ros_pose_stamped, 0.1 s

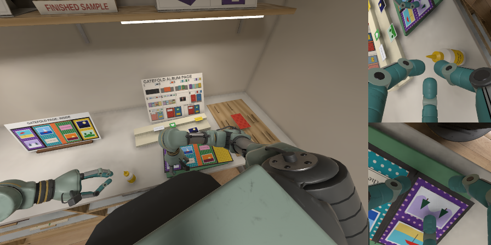R 334 -124 41, -10 -2 -99, 30 95 -5, 57, tips 0 -33 146, 29 16 147, -37 22 149. L 374 154 178, 10 -74 -67, -90 21 -37, 14, tips 0 15 147, 13 -7 147, -14 -7 147. Base. Head -29 49. Camera 94 -36 684, 58 -32 -75, -48 -88 0
right_pose: {position: {x: 0.3343, y: -0.1241, z: 0.0406}, orientation: {x: -0.152, y: -0.987, z: 0.018, w: 0.047}}
right_gripper: {position: 0.0568}
right_thumb: {thumb_x: 0.0000, thumb_y: -0.0330, thumb_z: 0.1464}
right_index: {index_x: 0.0286, index_y: 0.0164, index_z: 0.1465}
right_middle: {middle_x: -0.0374, middle_y: 0.0218, middle_z: 0.1489}
left_pose: {position: {x: 0.3743, y: 0.1539, z: 0.1776}, orientation: {x: 0.510, y: -0.758, z: 0.365, w: 0.180}}
left_gripper: {position: 0.0140}
left_thumb: {thumb_x: 0.0000, thumb_y: 0.0146, thumb_z: 0.1468}
left_index: {index_x: 0.0132, index_y: -0.0072, index_z: 0.1468}
left_middle: {middle_x: -0.0135, middle_y: -0.0074, middle_z: 0.1465}
base: {forward: 0.0000, left: 0.0000, turn_left: 0.000}
head: {pan: -0.498, tilt: 0.850}

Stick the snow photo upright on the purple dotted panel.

right_pose: {position: {x: 0.3555, y: -0.1161, z: 0.0456}, orientation: {x: -0.152, y: -0.988, z: 0.000, w: 0.002}}
right_gripper: {position: 0.0379}
right_thumb: {thumb_x: 0.0000, thumb_y: -0.0246, thumb_z: 0.1464}
right_index: {index_x: 0.0236, index_y: 0.0137, index_z: 0.1465}
right_middle: {middle_x: -0.0238, middle_y: 0.0137, middle_z: 0.1471}
left_pose: {position: {x: 0.3742, y: 0.1540, z: 0.1777}, orientation: {x: 0.510, y: -0.758, z: 0.365, w: 0.180}}
left_index: {index_x: 0.0135, index_y: -0.0074, index_z: 0.1464}
left_middle: {middle_x: -0.0140, middle_y: -0.0068, middle_z: 0.1463}
